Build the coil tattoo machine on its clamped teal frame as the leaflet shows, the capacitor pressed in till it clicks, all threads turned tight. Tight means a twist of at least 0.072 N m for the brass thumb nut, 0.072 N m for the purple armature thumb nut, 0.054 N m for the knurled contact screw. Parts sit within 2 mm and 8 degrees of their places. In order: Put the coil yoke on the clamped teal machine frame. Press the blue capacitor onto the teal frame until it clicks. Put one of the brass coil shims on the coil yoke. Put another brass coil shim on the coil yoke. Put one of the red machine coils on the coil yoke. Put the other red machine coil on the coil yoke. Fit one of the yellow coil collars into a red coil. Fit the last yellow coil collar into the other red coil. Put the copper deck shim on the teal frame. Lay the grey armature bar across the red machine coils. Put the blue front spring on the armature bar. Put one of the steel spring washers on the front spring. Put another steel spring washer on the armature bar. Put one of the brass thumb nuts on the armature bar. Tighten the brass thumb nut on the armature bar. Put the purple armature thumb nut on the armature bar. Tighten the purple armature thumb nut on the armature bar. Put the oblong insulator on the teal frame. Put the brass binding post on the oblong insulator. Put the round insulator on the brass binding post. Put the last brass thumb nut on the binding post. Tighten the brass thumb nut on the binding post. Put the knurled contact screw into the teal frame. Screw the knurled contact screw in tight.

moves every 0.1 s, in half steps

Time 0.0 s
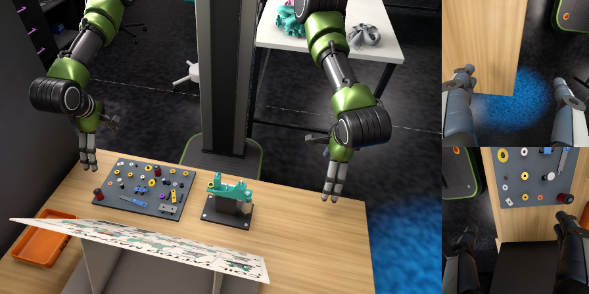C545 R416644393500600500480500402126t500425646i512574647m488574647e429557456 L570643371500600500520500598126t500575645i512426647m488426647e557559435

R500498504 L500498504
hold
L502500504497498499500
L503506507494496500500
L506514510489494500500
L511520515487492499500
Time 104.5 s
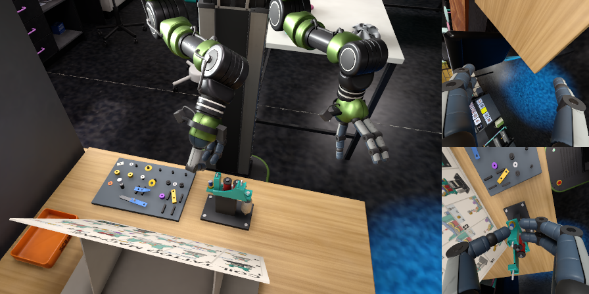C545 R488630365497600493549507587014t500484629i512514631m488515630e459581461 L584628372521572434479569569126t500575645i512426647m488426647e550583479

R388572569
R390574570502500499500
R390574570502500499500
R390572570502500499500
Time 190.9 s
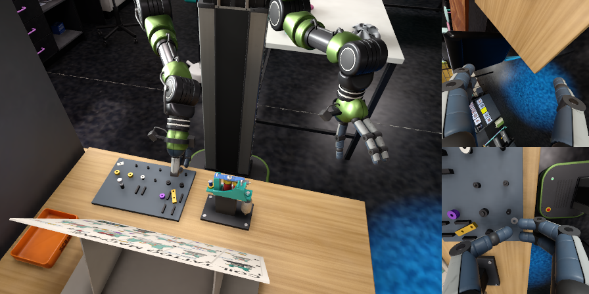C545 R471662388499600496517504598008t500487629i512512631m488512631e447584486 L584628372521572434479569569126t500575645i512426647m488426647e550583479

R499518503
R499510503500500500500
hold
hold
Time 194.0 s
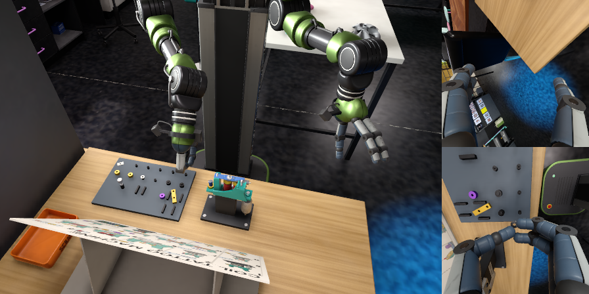C545 R477649381499600495516505599000t500491629i512510632m488504629e449584481 L584628372521572434479570569126t500575645i512426647m488426647e550583479

R572404422
R573404422
R572404424
R571408427
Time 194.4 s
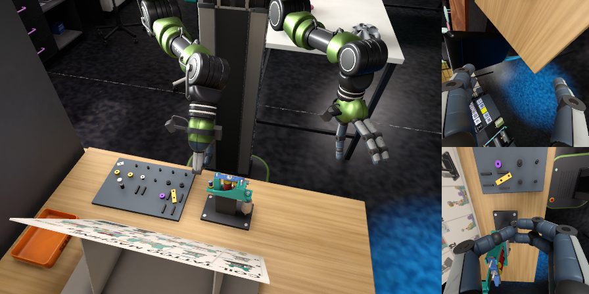C545 R490633367498600496516505599000t500491629i512510632m488504629e456582465 L584628372521572434479569569126t500575645i512426647m488426647e550583479

R560426436
R550450449
R532484467
R516510482
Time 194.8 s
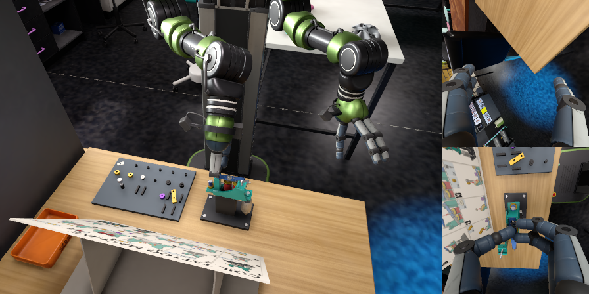C545 R498624358498600496516505599000t500491629i512510632m488504629e463578454 L584628372521572434479569569126t500575645i512426647m488426647e550583479

R505518496i500494496
hold
R497502503497500499500
hold
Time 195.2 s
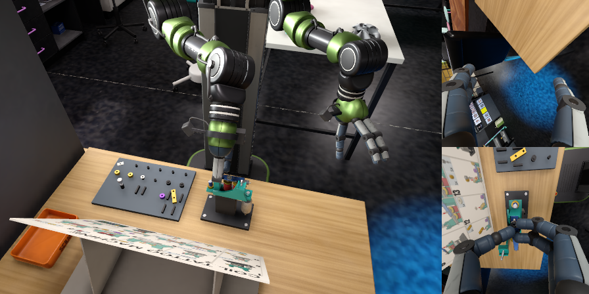C545 R500626357498600495517505599000t500491630i512510631m488504629e464577453 L584628372521572434479569569126t500575645i512426647m488426647e550583479

hold
hold
hold
R498502501
R498506501501500502500
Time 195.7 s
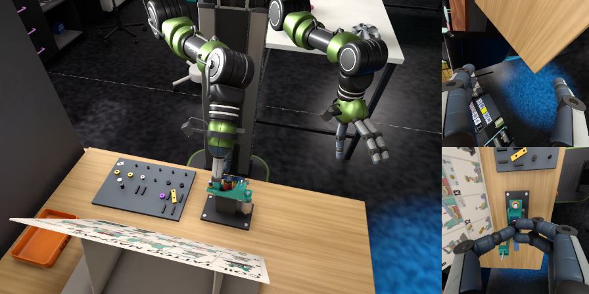C545 R500627357499600495517505598000t500491630i512510631m488504629e463578454 L584628372521572434479569569126t500575645i512426647m488426647e550583479

R498508501
R499506503
R499504503
hold
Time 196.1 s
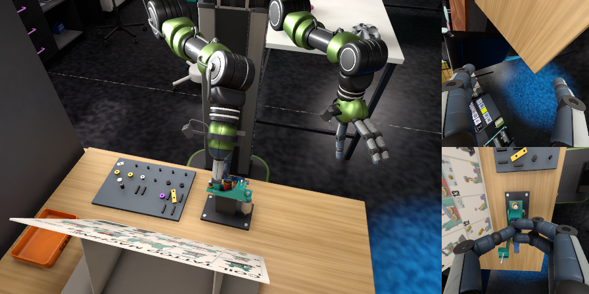C545 R499628357498600495517505599000t500491630i512510631m488504629e464577453 L584628372521572434479569569126t500575645i512426647m488426647e550583479

hold
hold
R499502503
R499504503t500503498i500496498
R499504503t500501499i500498499
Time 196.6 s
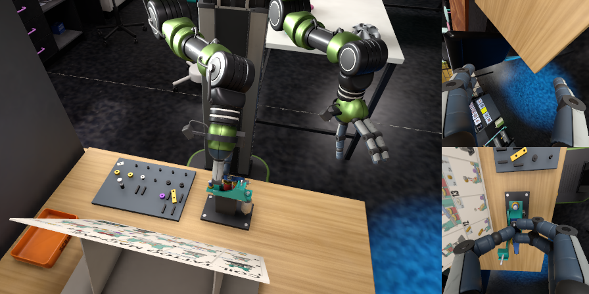C545 R499628357498600495517505598000t500491630i512510631m488504629e464577453 L584628372521572434479569569126t500575645i512426647m488426647e550583479

R499502503t500499500i500501500m500501500
Rt500498500i500502500m500502500
Rt500496500i500504500m500504500
Rt500497500i500502500m500506501
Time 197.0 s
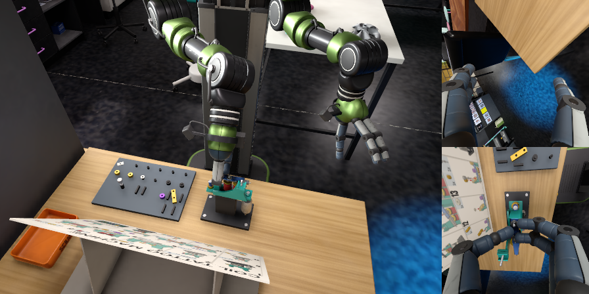C545 R499629357498600495517505598004t500488629i512512631m488506629e464577453 L584628372521572434479569569126t500575645i512426647m488426647e550583479

hold
Rm500504501
Rm500502501
R499496503
R499492503
